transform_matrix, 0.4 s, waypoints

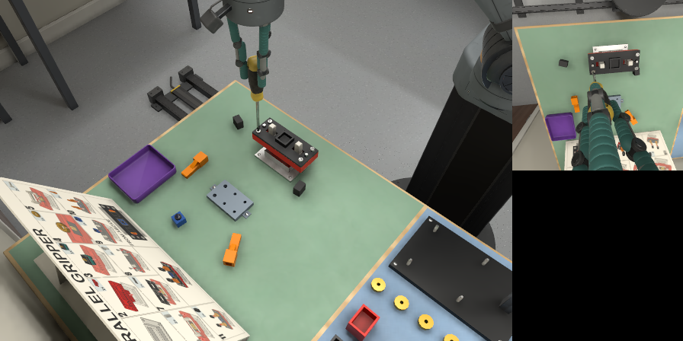R 397 -366 236, 0 0 -100, -62 78 0, 31. Base. Camera 840 80 809, -40 -41 -82, -69 72 -3
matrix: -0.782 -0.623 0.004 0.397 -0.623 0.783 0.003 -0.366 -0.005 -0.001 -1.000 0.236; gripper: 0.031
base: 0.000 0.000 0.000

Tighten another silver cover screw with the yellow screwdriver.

matrix: -0.417 -0.909 0.003 0.397 -0.909 0.417 0.004 -0.367 -0.005 -0.001 -1.000 0.239; gripper: 0.022
